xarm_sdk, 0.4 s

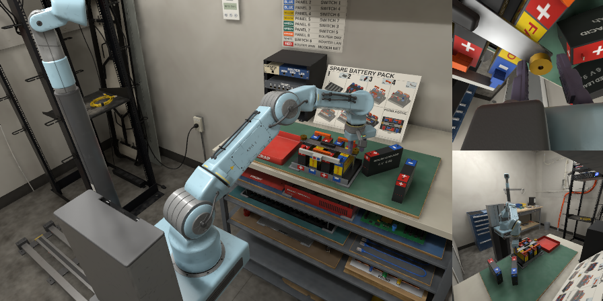R 692 -237 133, 0 0 -100, 74 -67 0, 36. Base. Camera -374 -525 836, 64 54 -54, 60 -80 -9
arm.set_servo_cartesian([692.3, -237.1, 133.3, -179.9, -0.2, 47.8])
arm.set_gripper_position(424)
base.move(0.0, 0.0, 0.0)

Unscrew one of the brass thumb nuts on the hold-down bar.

arm.set_servo_cartesian([705.2, -231.9, 133.4, -179.9, 0.2, -2.1])
